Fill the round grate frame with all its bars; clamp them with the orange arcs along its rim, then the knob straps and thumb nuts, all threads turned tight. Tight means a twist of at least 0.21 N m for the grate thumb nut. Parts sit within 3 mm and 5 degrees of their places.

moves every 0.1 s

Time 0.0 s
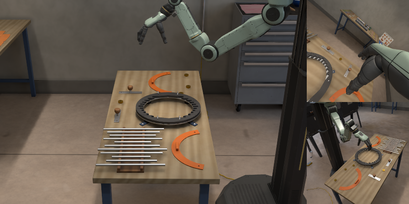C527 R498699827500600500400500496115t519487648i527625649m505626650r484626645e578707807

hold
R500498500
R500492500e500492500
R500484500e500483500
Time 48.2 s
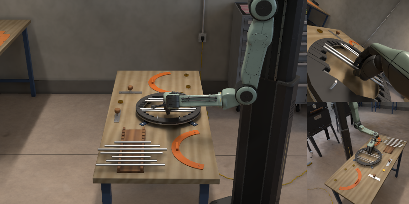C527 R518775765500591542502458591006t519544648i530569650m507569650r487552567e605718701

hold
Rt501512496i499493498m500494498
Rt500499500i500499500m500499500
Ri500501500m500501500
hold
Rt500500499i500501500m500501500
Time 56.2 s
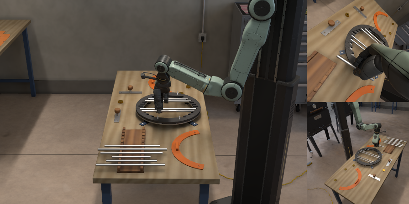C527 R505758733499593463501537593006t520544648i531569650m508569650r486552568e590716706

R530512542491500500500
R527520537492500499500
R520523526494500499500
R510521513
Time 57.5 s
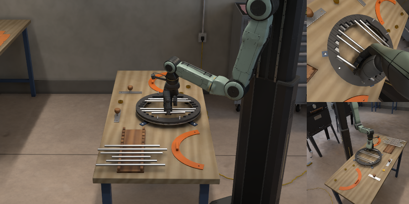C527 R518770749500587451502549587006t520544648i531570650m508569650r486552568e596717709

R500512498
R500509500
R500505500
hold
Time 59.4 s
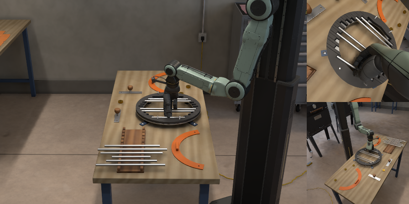C527 R518773749499587451501549587014t519540648i531574650m508573650r486552568e597717709

R497479500r500499501
R492469492501500500500r500498505
R486468480502500500500t500499500r501497508
R479474468504500500500r501497508
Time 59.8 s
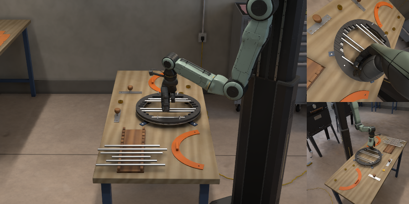C527 R513761744498588453501547588014t519540648i531574650m508573650r486549574e594716709

R474483460505500499500r500499506
R472491457505500499500r500500504
R472496457504500500500
R472498457504499500500
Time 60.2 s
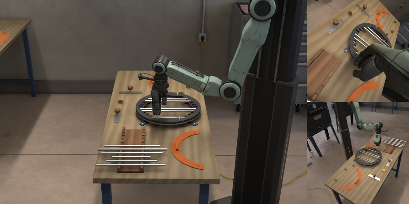C527 R501757726499592461502539592015t519539648i531574650m508573650r487549579e588715705

R472499458505499500500r500500501
R472499457505500501500
R472500457505500501500
R472500457505500500500
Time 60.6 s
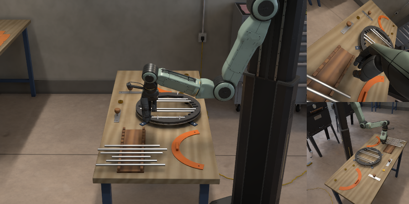C527 R488757707499595469501531595015t519539648i531574650m508573650r487549580e578712699

R472500457505500500500
R472502457505500500500
R474508460504500500500
R476514464504500501500
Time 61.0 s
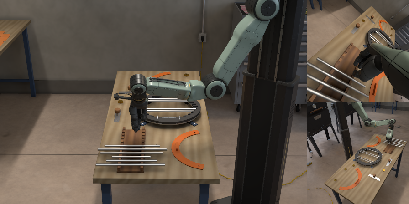C527 R478759691500597476502524597015t519539648i531574650m508573650r487549580e565706691

R483517474503500501500
R491517486
R497513495
hold
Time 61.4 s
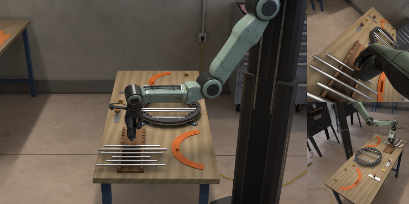C527 R472766684500598479502521598015t519539648i531574650m508573650r487549580e560703687

hold
hold
R500501500
hold
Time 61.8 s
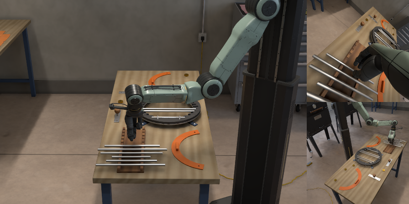C527 R472766684499598478502522598015t519539648i531574650m508573650r487549580e560703687

hold
hold
hold
R500506500501499500500
R501513500
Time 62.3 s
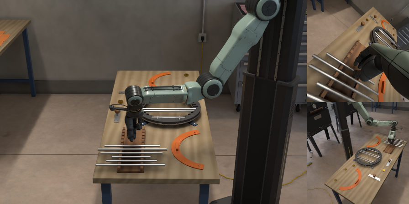C527 R472767684500598479501521598015t519539648i531574650m508573650r487549580e560703687

R501520500
R501523500
R500519500
R500512500
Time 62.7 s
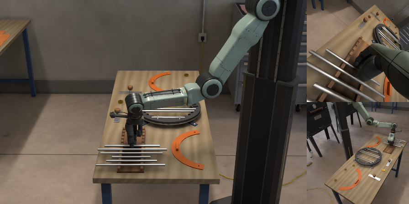C527 R473776684500598479501521598015t519539648i531574650m508573650r487549580e560702686

R500506500
hold
R501500500t500499501
hold
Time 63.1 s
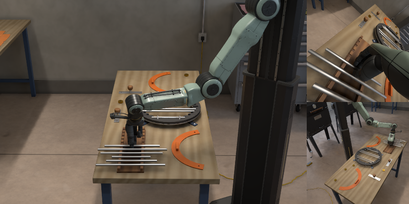C527 R473778684500598479501521598014t519540648i531574650m508573650r487549580e560702686

hold
Rt501498501
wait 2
Rt500503500i500496500m500497500
Rt500506500i500494500m500495500
